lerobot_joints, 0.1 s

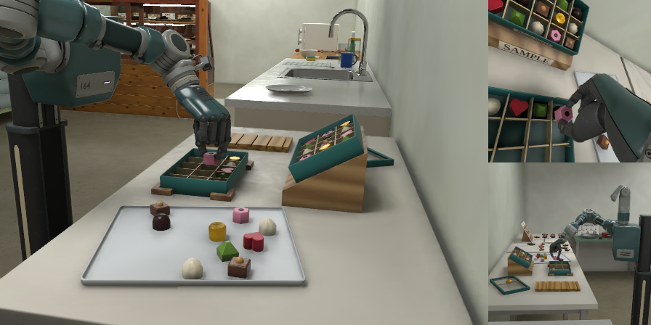R joints 112 42 -114 123 -120 74 -84, 510 -90 84, 0 0 -100, 99 -15 0, 13, tips 15 26 124, 15 65 125, 7 44 69, -10 41 61, -22 40 55. Torso joints 636. Base. Camera 992 -926 352, -42 86 -29, 90 44 3
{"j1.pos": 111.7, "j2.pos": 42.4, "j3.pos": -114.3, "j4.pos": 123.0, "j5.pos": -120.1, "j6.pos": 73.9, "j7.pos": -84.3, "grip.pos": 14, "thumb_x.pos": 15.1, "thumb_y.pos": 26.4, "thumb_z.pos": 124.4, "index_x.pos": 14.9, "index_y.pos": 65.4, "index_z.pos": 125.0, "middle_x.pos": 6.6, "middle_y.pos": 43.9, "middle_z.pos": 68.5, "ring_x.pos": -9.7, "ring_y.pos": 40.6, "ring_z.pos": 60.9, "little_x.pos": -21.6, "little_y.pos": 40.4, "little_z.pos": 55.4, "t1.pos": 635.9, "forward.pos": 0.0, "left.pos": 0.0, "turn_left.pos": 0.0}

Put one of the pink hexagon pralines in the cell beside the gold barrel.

{"j1.pos": 110.2, "j2.pos": 33.3, "j3.pos": -111.6, "j4.pos": 124.1, "j5.pos": -118.8, "j6.pos": 80.0, "j7.pos": -74.0, "grip.pos": 0, "thumb_x.pos": 15.2, "thumb_y.pos": 30.2, "thumb_z.pos": 123.6, "index_x.pos": 15.4, "index_y.pos": 62.6, "index_z.pos": 124.9, "middle_x.pos": 6.5, "middle_y.pos": 43.8, "middle_z.pos": 69.1, "ring_x.pos": -9.8, "ring_y.pos": 40.8, "ring_z.pos": 60.6, "little_x.pos": -21.2, "little_y.pos": 40.1, "little_z.pos": 55.7, "t1.pos": 635.9, "forward.pos": 0.0, "left.pos": 0.0, "turn_left.pos": 0.0}
